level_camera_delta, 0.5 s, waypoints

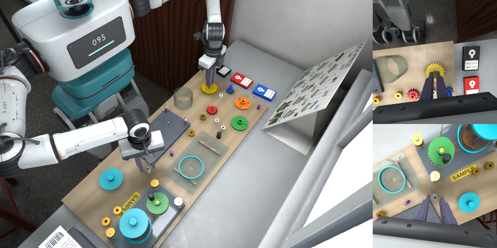R -135 848 407, 0 100 -1, -95 -1 -30, 30. L 103 853 806, 0 100 0, 60 0 80, 9. Base. Camera 909, 0 82 57, 100 0 0

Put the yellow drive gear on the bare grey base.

R500500500500500500500 L480449475500501500492 B500500500
